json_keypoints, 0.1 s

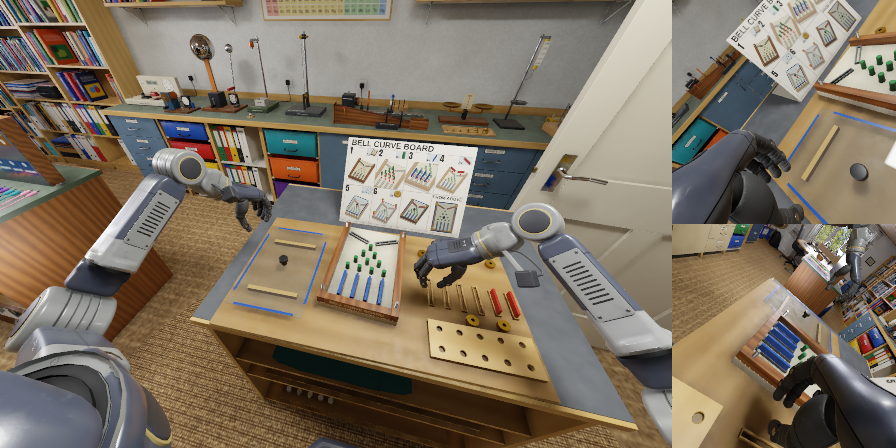R 489 -139 98, 2 6 -100, 3 100 6, 20, tips 15 29 124, 24 65 126, 6 65 125, -10 40 66, -21 39 60. L 551 333 151, 0 0 -100, -91 42 0, 39, tips 15 -20 124, 21 -74 125, 4 -74 125, -12 -74 122, -28 -76 109. Base. Camera 117 18 564, 74 16 -65, 21 -98 0
{"right": {"points": [485.8, -146.0, 217.4, 487.9, -159.5, 96.5, 489.3, -119.2, 98.8], "thumb": [15.0, 29.1, 124.2], "index": [24.0, 64.6, 125.6], "middle": [6.0, 64.5, 125.3], "ring": [-10.1, 40.0, 65.9], "little": [-21.2, 39.4, 59.8]}, "left": {"points": [550.6, 332.7, 271.4, 523.7, 345.5, 151.4, 577.4, 320.3, 151.4], "thumb": [15.3, -19.7, 124.1], "index": [20.9, -73.8, 125.1], "middle": [4.1, -74.2, 125.0], "ring": [-12.4, -74.3, 121.7], "little": [-27.5, -76.2, 109.3]}, "base": [0.0, 0.0, 0.000]}

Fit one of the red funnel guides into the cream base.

{"right": {"points": [495.7, -194.8, 216.0, 497.0, -208.9, 95.1, 498.1, -167.9, 97.2], "thumb": [14.8, 29.3, 124.3], "middle": [6.3, 64.9, 125.2], "ring": [-10.2, 39.9, 65.9], "little": [-21.7, 39.3, 59.3]}, "left": {"points": [550.7, 332.9, 271.3, 523.7, 345.7, 151.4, 577.6, 320.5, 151.3], "thumb": [14.8, -19.4, 123.6], "index": [20.9, -74.0, 125.1], "middle": [4.1, -74.0, 125.4], "ring": [-12.4, -74.1, 121.7], "little": [-27.5, -76.8, 109.3]}, "base": [-0.1, -0.1, 0.000]}
